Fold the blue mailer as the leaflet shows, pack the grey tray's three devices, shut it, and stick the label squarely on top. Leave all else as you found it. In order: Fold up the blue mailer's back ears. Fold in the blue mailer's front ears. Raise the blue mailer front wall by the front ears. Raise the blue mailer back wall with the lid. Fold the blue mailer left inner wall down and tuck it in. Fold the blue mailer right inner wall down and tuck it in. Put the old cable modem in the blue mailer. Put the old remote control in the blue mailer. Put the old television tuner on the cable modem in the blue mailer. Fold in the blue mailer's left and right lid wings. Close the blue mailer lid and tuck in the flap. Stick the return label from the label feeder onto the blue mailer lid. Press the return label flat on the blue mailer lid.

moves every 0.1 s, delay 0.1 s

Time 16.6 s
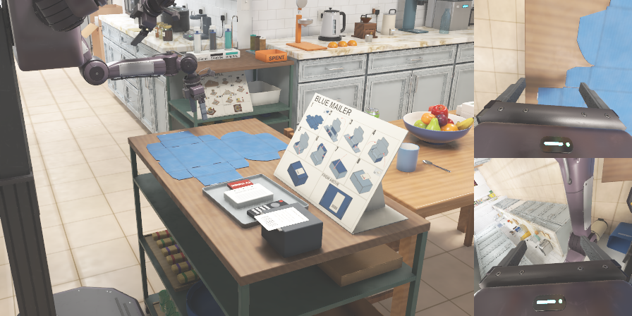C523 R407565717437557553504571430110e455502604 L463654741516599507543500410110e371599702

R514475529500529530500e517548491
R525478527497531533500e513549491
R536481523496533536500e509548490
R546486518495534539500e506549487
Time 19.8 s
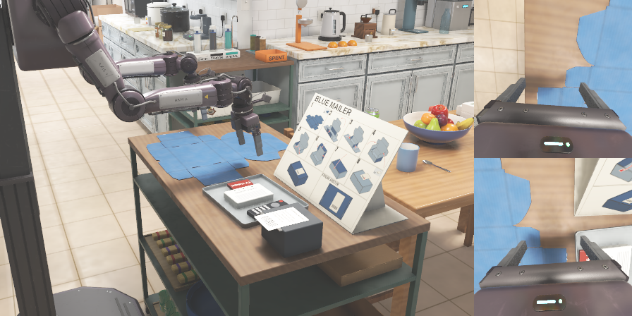C523 R512654641517598508545499411110e423599594 L463654741515599508543500410110e371599702

R497501498500502501500
R499499499
R499500499500500500500
R499499499
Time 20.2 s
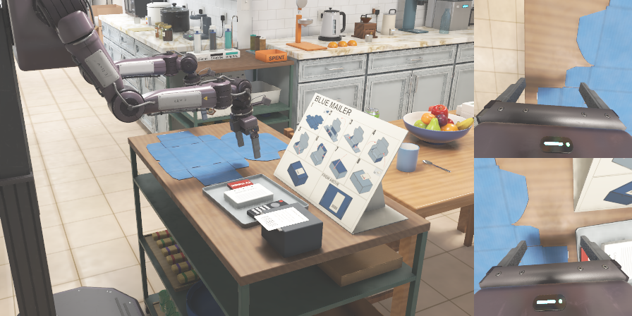C523 R511654641516598507543500410110e422599594 L463654741515599508543500410110e371599702

R499499500500500500460 L499499499500500500460
R499507499500500500460 L499508499500500500460
R498519499500500500460 L499519499500500500460
R498525499e508497496 L498526500
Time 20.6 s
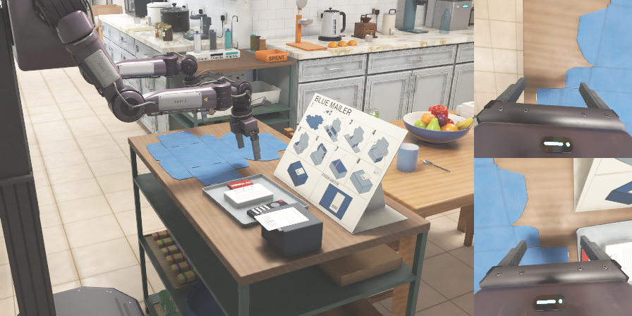C523 R511659641515599507543500410103e423599594 L463659740515599507543500410106e371599703

R499526499501500500460 L499527500500499499460
R499517499501500500461 L499518499500499499460
L499505499500500500473
R499499500 L498499500
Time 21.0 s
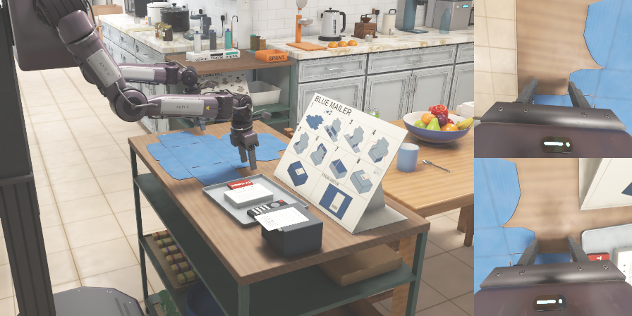C523 R511667640515599508543500410050e424599593 L463667740515599507544500410050e371598704

R498499499
hold
hold
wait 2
L499499499
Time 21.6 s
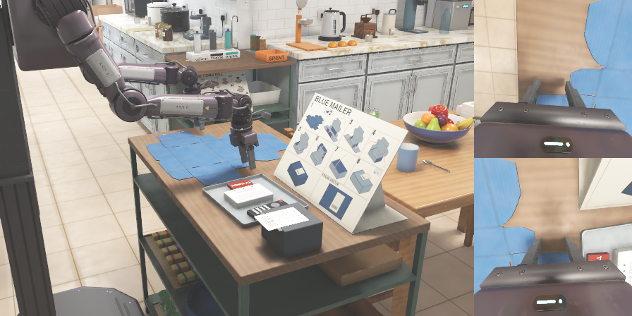C523 R511667640515599508543500410050e424599592 L463667741515599507544500410050e371598704

R498498500
hold
hold
R499509500 L499508500
R499518500 L499517500
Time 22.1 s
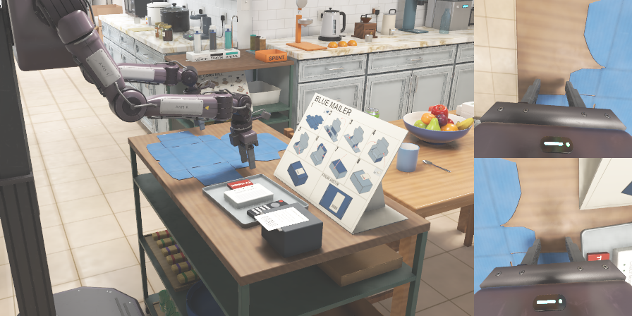C523 R511666640515599508543500410050e424599592 L463667741515599507544500410050e371598704

R499517500 L499517500
R499511500 L499511500
L498505500
hold
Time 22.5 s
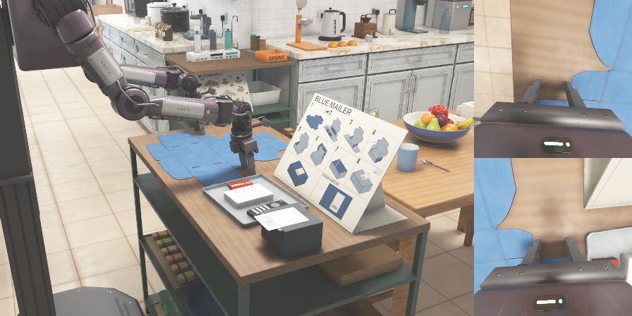C523 R511673641516598508543500410050e426598593 L463672741516599507544500410050e372597705

hold
R498502501 L499503499
R497500502 L499501497500500500500
R496500504 L500501495
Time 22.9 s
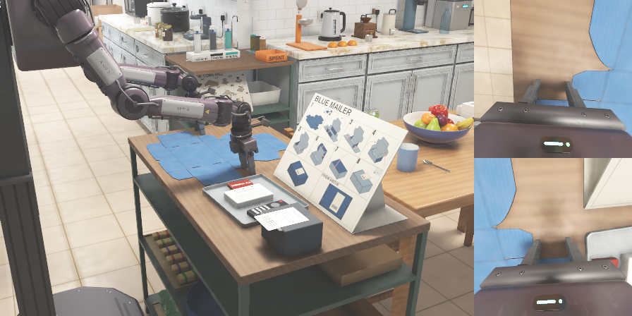C523 R511673641516598508543500410050e426598593 L463672741516598507544500410050e372597705

R496500505 L501501493
R496500505 L501501493
R496499503 L501500493
R497496503 L501497494
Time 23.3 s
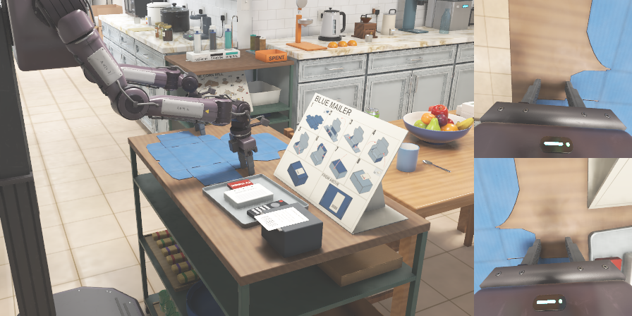C523 R510673642516599507543500410049e426598593 L463672740516598508544500410049e372598705

R497492503 L501493494
R497489504 L501489494
R496488505 L501488493
R495486506 L501487492
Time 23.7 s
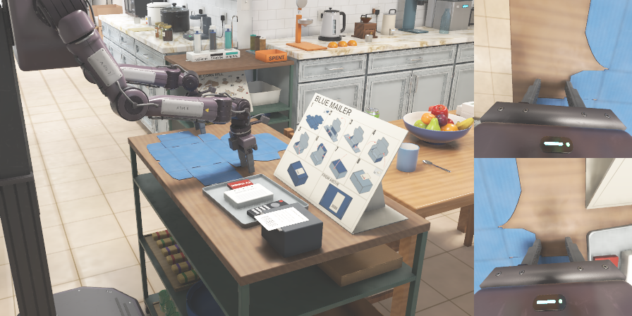C523 R510670642516599507543499410049e425599593 L464669739515598508544501410049e371598704

R495486507 L502486491
R495488508 L503487490
R496490507 L503490492
R500499498 L499499500
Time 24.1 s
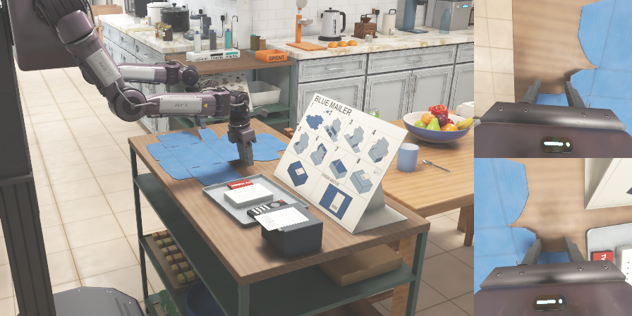C523 R509664644516599507543500410049e424599594 L464664738515598508544501410049e371599703

R504509489 L495509509
R504517490 L494517509
R501519496 L497519504
R497512501 L500513497
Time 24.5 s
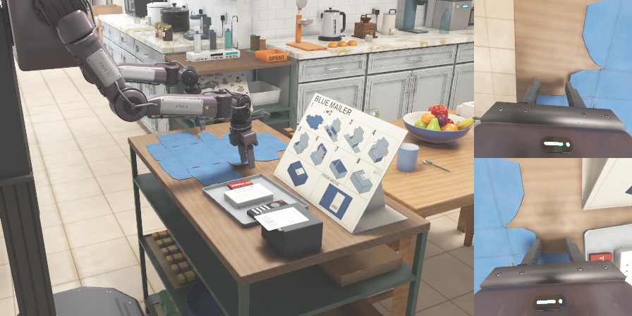C523 R510669642515599508543500410050e425598593 L463669740516599507544500410050e371598704

R496502505 L501502494
R495491507 L502490491
R493482510 L503482489
R491479514 L505479485
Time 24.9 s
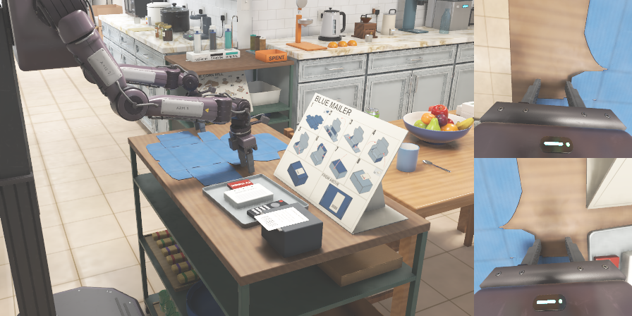C523 R510669643516599507543500410049e424599593 L464668738516598508544500410049e371598703

R490480518 L507480480
R488483523 L510483476
R486488527 L511488473
R486494528 L512494472
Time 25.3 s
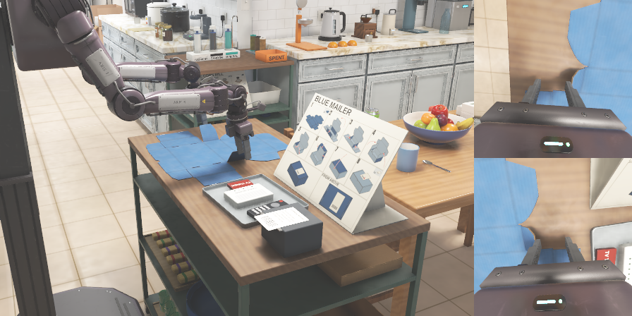C523 R506660651515599508543500410050e422599597 L467660730516598507544500410050e373599700

R487496527 L512496473
R487502525 L510503473
R487509523 L509510475
R489516519 L508515480
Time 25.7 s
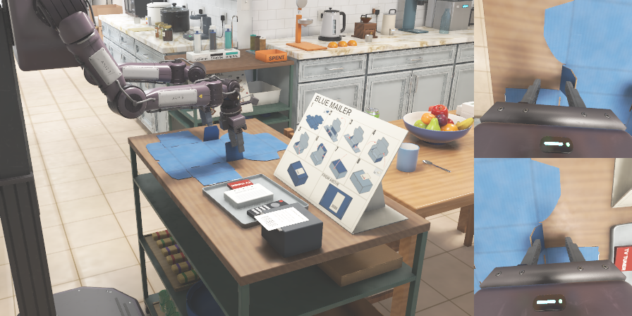C523 R501660661515599508543500410050e422598600 L473660720516598507544500410050e375598698

R492520514 L506519484
R495520510 L504520489
R497519505 L502519494
R498512502 L500511498
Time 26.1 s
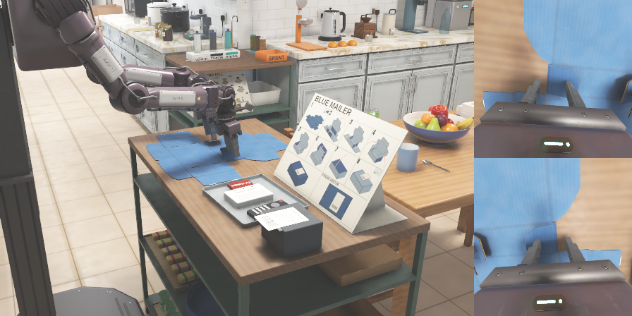C523 R497669669515599508543500410050e424596604 L476669713516598508544500410050e380596696

R498502500 L498503499
R498486499 L498488499
R498470499 L498471499
R499463499 L498463499
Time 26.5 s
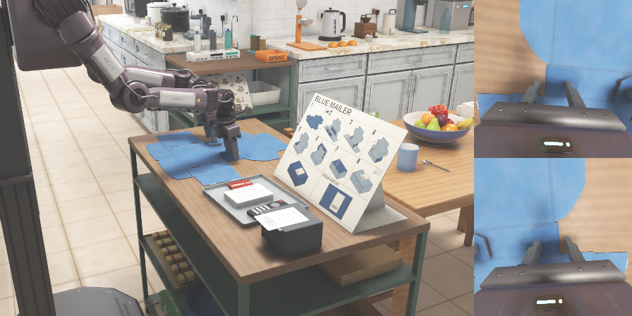C523 R497666669515599508543501410050e422597603 L477667713516598507544500410050e378597696

R498468498499500500480 L497468500500500501480
R502486496498500503500 L498487504499500503500
R506505494498500506500 L499505508498500506500
R507513493497500507500 L499513510497500507500
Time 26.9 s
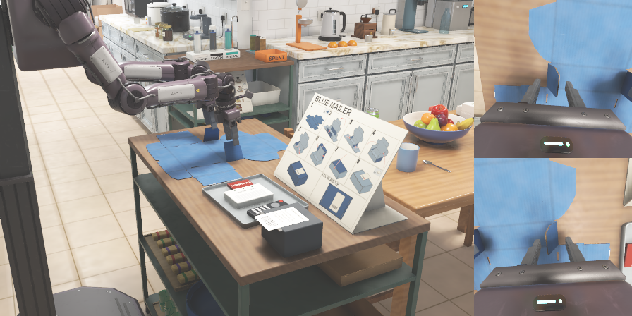C523 R498657667512599506543500410050e424596605 L476657714513599506544500410050e381595696

R506512494497500506500 L499512509497500506500
R502506496498500504500 L497507505498500504500
hold
R497498498
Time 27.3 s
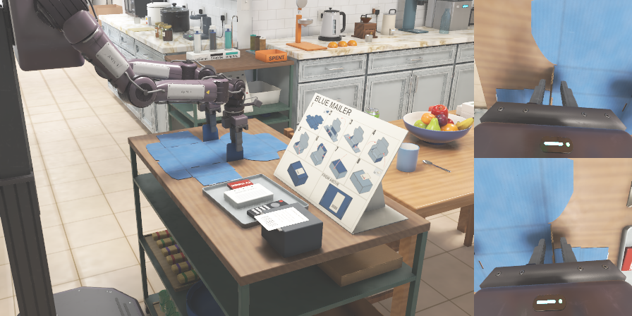C523 R501662666504600502543500410030e428592608 L476662717505600502543500410030e385592697

R497499498500500499470 L498498499500500500470
hold
hold
hold
